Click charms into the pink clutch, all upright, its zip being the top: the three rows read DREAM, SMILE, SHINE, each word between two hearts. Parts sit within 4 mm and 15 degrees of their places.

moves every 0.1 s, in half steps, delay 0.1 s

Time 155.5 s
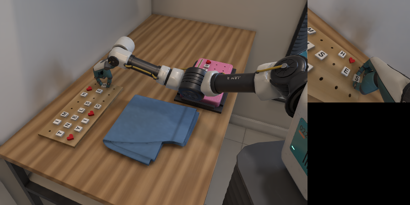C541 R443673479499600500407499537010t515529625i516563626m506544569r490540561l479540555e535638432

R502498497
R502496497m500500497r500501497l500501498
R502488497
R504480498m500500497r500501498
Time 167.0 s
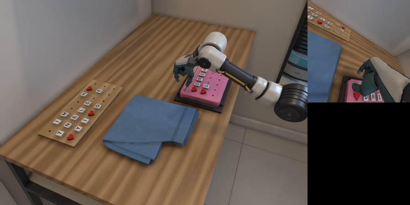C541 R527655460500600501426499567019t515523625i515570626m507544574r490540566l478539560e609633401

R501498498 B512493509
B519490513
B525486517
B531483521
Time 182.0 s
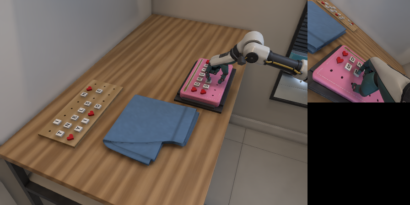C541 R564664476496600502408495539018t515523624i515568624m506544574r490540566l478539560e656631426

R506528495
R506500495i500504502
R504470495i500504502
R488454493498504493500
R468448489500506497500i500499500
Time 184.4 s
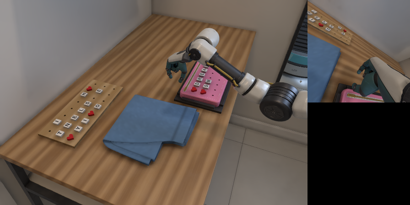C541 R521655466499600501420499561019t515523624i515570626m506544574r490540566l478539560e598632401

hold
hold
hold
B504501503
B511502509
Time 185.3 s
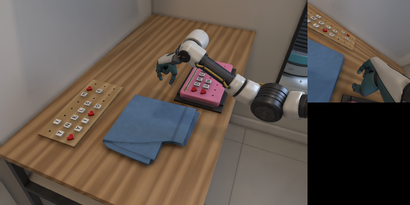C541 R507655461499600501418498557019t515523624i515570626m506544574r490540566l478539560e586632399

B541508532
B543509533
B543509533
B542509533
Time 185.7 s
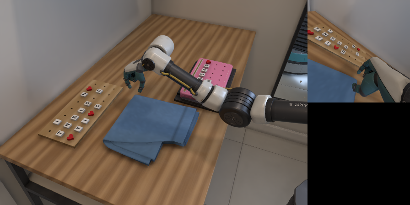C541 R471655445499600501413499548019t515523624i515570626m506544574r490540566l478539560e554632391

B539508531
B535507528
B530506524
B524504519
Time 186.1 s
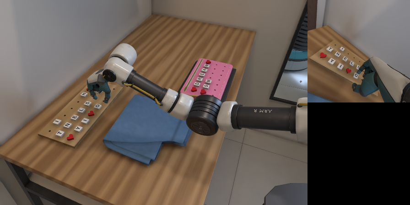C541 R445655431499600501409499541019t515523624i515570626m506544574r490540566l478539560e536632385

B517503513
B509501506
hold
R507494498
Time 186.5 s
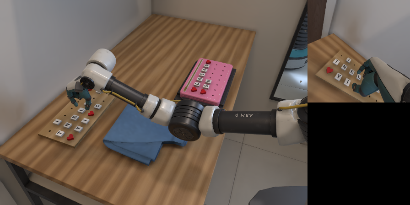C541 R432655422499600501407499538019t515523624i515570626m506544574r490540566l478539560e525632381

hold
hold
hold
hold
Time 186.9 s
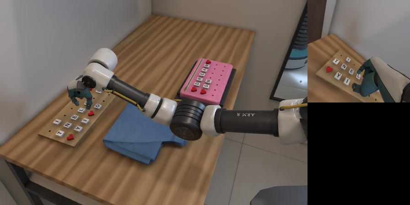C541 R433655423499600501407499538019t515523624i515570626m506544574r490540566l478539560e525632381

hold
hold
R502514497
R501534496
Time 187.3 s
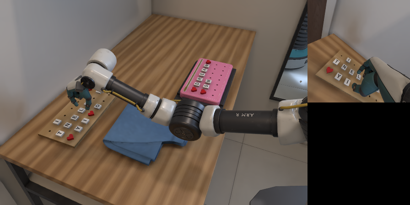C541 R433655423499600501407499538019t515523624i515570626m506544574r490540566l478539560e524632381

R501548496
R500548497
R502548497
R502546497500500500500
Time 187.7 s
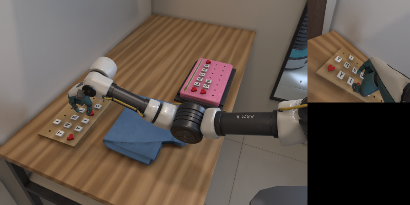C541 R432663422499600501407499538019t515523624i515570626m506544574r490540566l478539560e526635380

R502536497
R502528497
R502516497
R502506497
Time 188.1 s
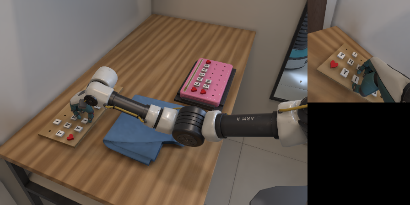C541 R432672422499600500407499538019t515523624i515570626m506544574r490540566l478539560e527638379

hold
hold
Rt500505500i500495500
R503496500
Ri500494500
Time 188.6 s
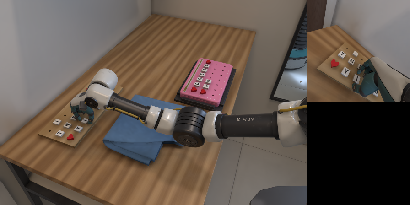C541 R432673422499600501407499538017t515525624i515568626m506544574r490540566l478539560e527638379

Rt500505500i500494500
Rt500504500i500494500
Rt500501500i500497500
Rt501505499i501494498m500499499r500500499l501500499
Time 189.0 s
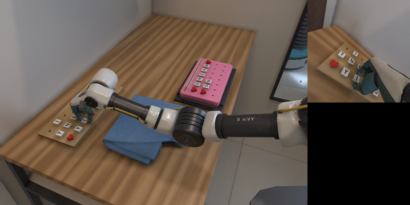C541 R432673422499600501407499538011t515528625i515564626m506544574r490540566l478539560e527638379

R504494498t501509497i502490496m500500497r500500497l501500497
R502488497
R502478497t500510497i501490497m500500497r500500497l501501497
R502462497m500500497r500500497l501501497
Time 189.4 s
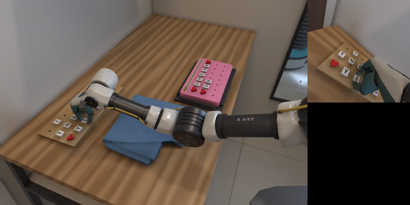C541 R433673422499600500407499538010t515528624i516562625m506544572r490540564l479539557e527638379

R506452499i501491498m500500497
R517444507500496500500t501510498m500500497r500500497l500500498
R534444518500490500500m500500497r500501497l500500498
R558446533500484500500
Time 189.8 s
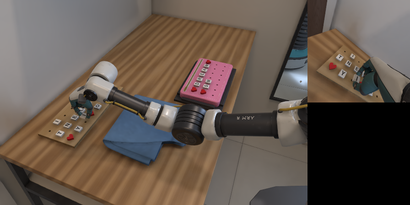C541 R433665423499600500407499537010t515528624i516563626m506544568r490540561l479540554e527636380

R575454543500480500500m500500497r500501497l500501498
R589464551500478500500
R597474554498474499500m500500497r500501498
R595484553498474499500
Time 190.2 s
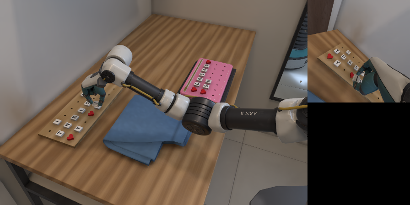C541 R446656431499600501403498525010t515528624i516563626m507544565r490541557l478540552e537639394

R586490548498476499500m500501498r500501499l500501499
R570496536500482500500
R551496525499486502500
R528496513
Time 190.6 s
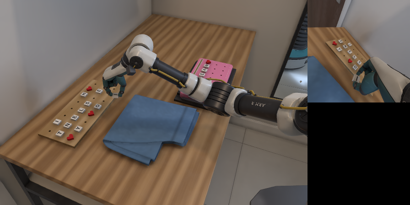C541 R463655440499600501400499510010t515528624i516563626m507545563r490542556l478541551e556636411

hold
hold
hold
R504496498
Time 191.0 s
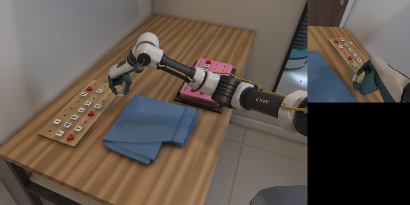C541 R466655442499600500400499506010t515528624i516563626m507545562r490542556l478542551e561633414

hold
hold
B497499496
B488497486
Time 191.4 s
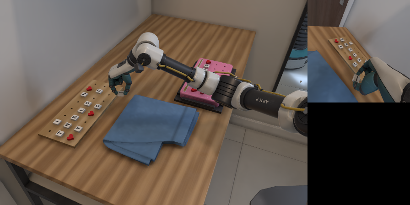C541 R466655442499600500400499506010t515528624i516563626m507545562r490542556l478542551e562633415

B476493471
B465490456
B456489444
B451488438
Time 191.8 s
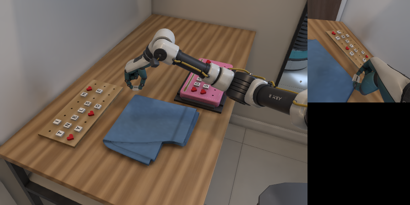C541 R486655455499600500401499514010t515529624i516563626m507545562r490542556l478542551e581633421

B450487438
B452488441
B458490447
B467492458
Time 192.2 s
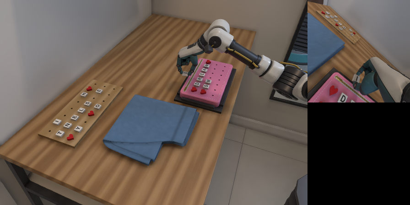C541 R538655479498600500405498532010t515529624i516563626m507545562r490542556l478542551e623633428

B479494472
B491497488
hold
Rt502510498r499501500
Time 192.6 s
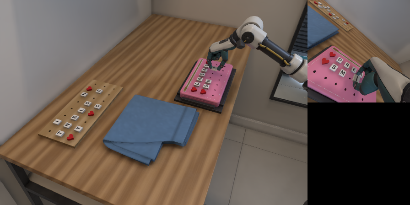C541 R565654486498600501409498540010t515529624i516563626m507545562r490542556l478542551e644633428

hold
hold
hold
hold
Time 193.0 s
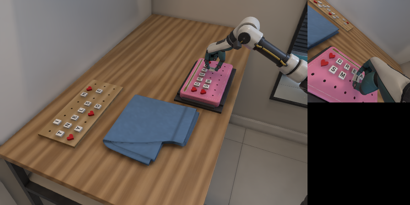C541 R563655486499600500408499540010t516529624i516563626m507545562r490543556l478542551e643633428

hold
hold
R495520496500500497500
R494542495499498494500
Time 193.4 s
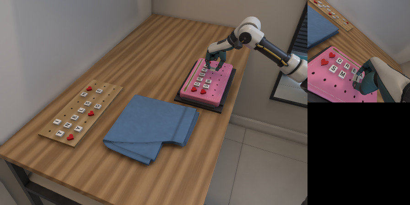C541 R563655486499600500408499540010t516529625i516563626m507545562r489543556l478542551e643633428

R494542495
R498522496
R501506498
hold
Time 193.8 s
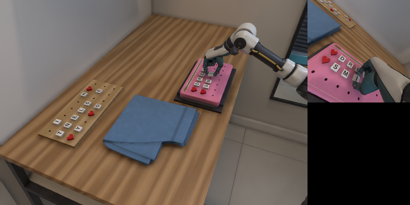C541 R562662486501600500408501539010t516529625i516563626m507545562r489543556l478542551e640637426

hold
R502496497
hold
hold
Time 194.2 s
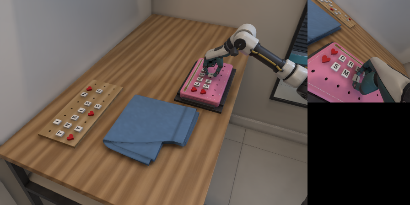C541 R562663486501600500408501539010t516529625i516563626m507545562r489543556l478542551e641637426

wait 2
R500498497
R500500497
R500504497
R502506497
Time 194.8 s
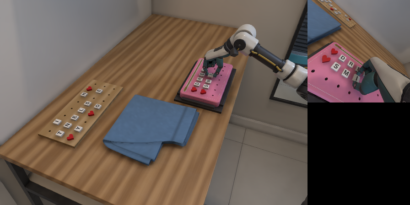C541 R562663486501600500408501539010t516529625i516563626m507545562r489543556l478542551e640637426

R502506497
R502502497
R501500498
hold
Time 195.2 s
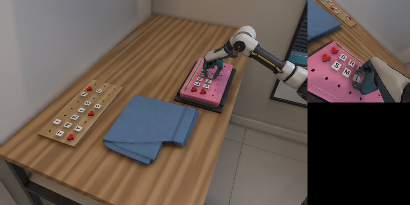C541 R562665486501600500408501539010t516529625i516563626m507545562r489543556l478542551e641638426

hold
R502496497
hold
Rt500505499i500495499
Rt500499500i500499500
Rt500498500i500502500
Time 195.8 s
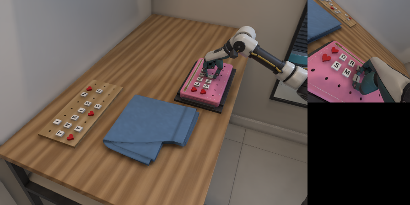C541 R562665486501600500408501539011t516528625i515563626m507545562r489543556l478542551e641638426

Rt500496500i500504500
Rt500495500i500507500m500500502r500499502l500499501
Rt500496500m500498507r500500504l501497503
Rt500499500m500499508r500499504l501498505
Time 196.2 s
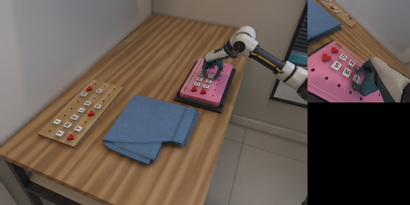C541 R562665486501600500408501539018t515523625i516567625m507544565r490542558l478540552e641638426

Ri499504500m500499507r501497504
Ri499505500m500500505r501498504l500500502
Rr500499505l500500502
R500490497m499500502
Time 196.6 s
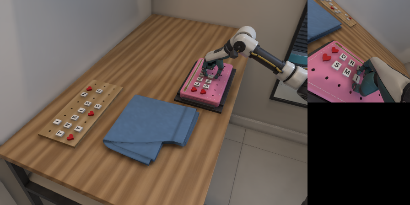C541 R562665486501600500408501539017t516523625i515567625m507543572r491540563l478539556e641638426

R500476497i499506501
R508470496502502501500m500500501l501500502
R525472493502502504500i499504500
R535486489502500504500i500499500
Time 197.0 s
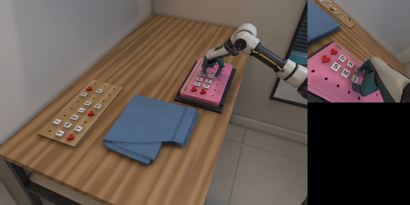C541 R563662486501600500408501540020t516523625i515573626m506543574r490540566l479539558e641637426

R535496489i500497500l500500501
R524502488
hold
hold
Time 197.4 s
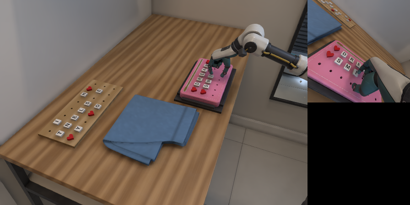C541 R568662485499600501408499540019t516523625i515571626m507543574r490540566l479539559e654631429

hold
hold
R504510498
R504524498
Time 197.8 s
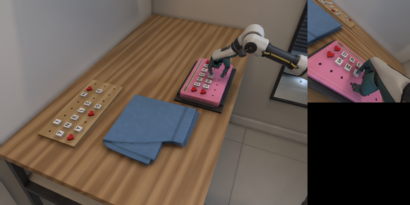C541 R568662484499600501408499540019t516523625i515570626m507543574r490540566l479539559e655631429

R504534498
R504538498
R504538498
hold
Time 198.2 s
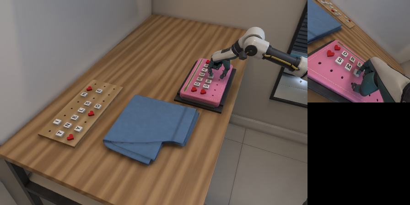C541 R568663485497600503408496539018t516523625i515569625m507543574r490540566l479539559e655632429

hold
R505500496i501502501
R505470496
R493454500496506495500i500502501
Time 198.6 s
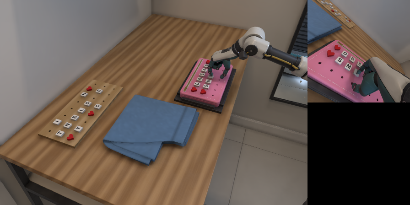C541 R568663485498600501408498540019t516523625i516570626m507543574r490540566l479539559e655631429

R478448499500512497500i499500500
R466462500500518500500
R454474506500522500500
R443486510500528500500i500499500
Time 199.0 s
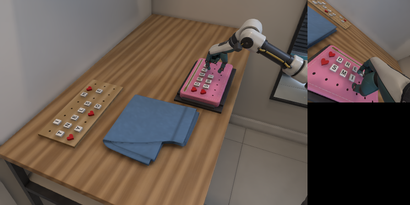C541 R562655486499600501413498549019t516523625i515571626m507543574r490540566l479539559e642635427

R437494511501532498500
R435498512501534498500
R435496512500534500500
R440496511500532500500
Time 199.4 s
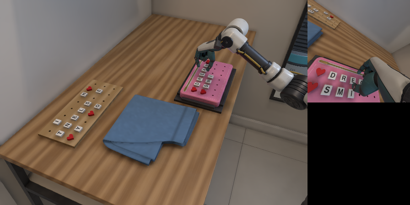C541 R551655489499600500424499565018t516523625i515570626m507543574r490540566l479539559e625638422

R446496510503528500500
R457496508503522500500
R469496505503516500500
R486496502
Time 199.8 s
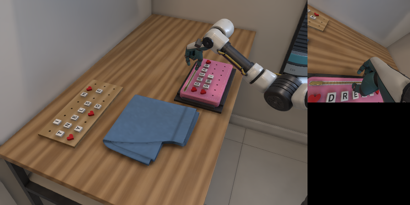C541 R541655491499600500437499577018t516523625i515570626m507543574r490540566l479539559e607634416

hold
hold
hold
B502499503
B507496513
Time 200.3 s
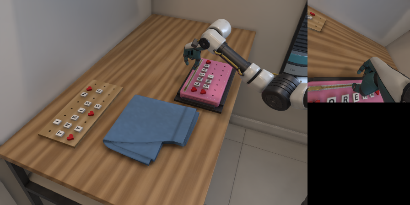C541 R539655491499600501438499579018t516523625i515570626m507543574r490540566l479539559e604633414

B514493528
B521489542
B528486554
R496500499 B533484563
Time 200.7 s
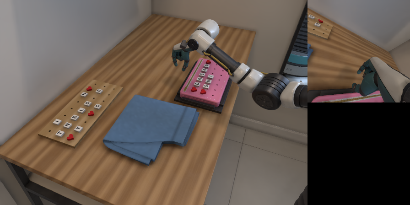C541 R517655486499600501431499573018t516523625i515570626m507543574r490540566l479539559e585633416

B536483570
B538482574
R501494496500502500500 B537483573
B536483571
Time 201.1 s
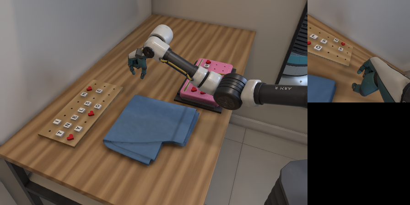C541 R469655467499600501418499557018t516523625i515570626m507543574r490540566l479539559e550633412

R505494496 B532485564
B528487555
B522489543
B514492529
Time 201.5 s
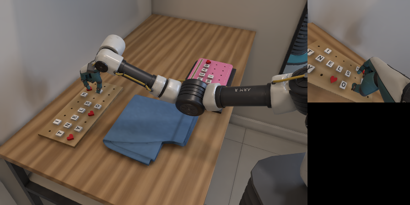C541 R435655445499600500410499543018t516523625i515570626m507543574r490540566l479539559e528633406

B507496515
hold
hold
hold
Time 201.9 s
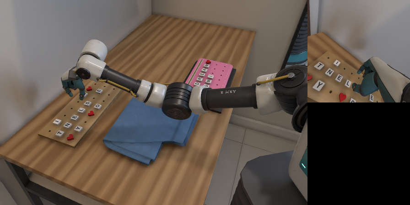C541 R425655437499600500407499538018t516523625i515570626m507543574r490540566l479539559e520633403

hold
hold
hold
hold
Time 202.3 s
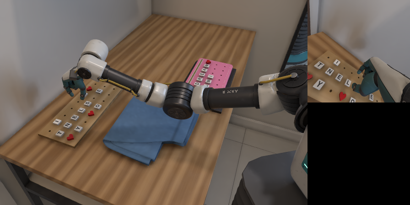C541 R425655437499600500407499538018t516523625i515570626m507543574r490540566l479539559e520633403

hold
hold
hold
R504516498
R506534499
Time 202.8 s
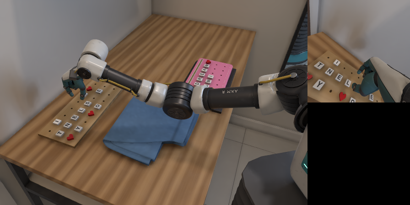C541 R425655437499600500407499538018t516523625i515570626m507543574r490540566l479539559e520633403

R507548500
R507548500
R506548499
R504546498
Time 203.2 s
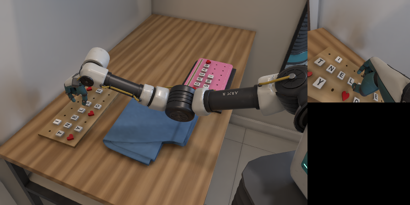C541 R426665437499600500407499538018t516523625i515570626m507543574r490540566l479539559e523638403

R504538498
R504528498
R504516498
R503506500
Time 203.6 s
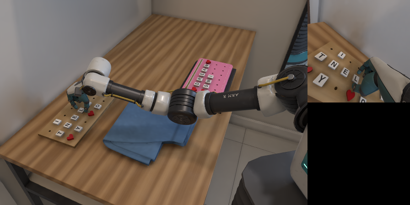C541 R426672437499600500407499538018t516523625i515570626m507543574r490540566l479539559e524640403

R503500500
Rt499501500
hold
hold
R504498498t499506500i500494500
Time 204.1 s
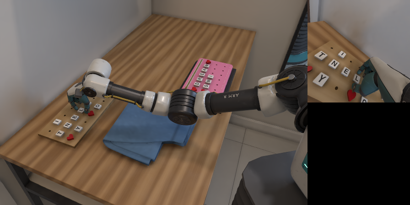C541 R426673437499600500407499538019t516523625i515570626m507543574r490540566l479539559e524640403

hold
Rt500506500i501493500
R503498500t500507500i501493500
Rt500507499i500497499
